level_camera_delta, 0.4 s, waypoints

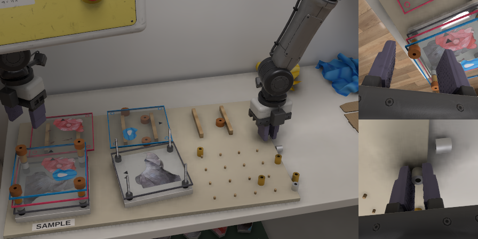R 229 797 1010, 0 100 0, 94 1 33, 14. L -348 663 900, 1 100 0, 90 -1 -43, 56. Base. Camera 1628, 0 60 80, 100 0 0

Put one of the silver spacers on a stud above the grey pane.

R497479500500500500486 L500500500 B500500500
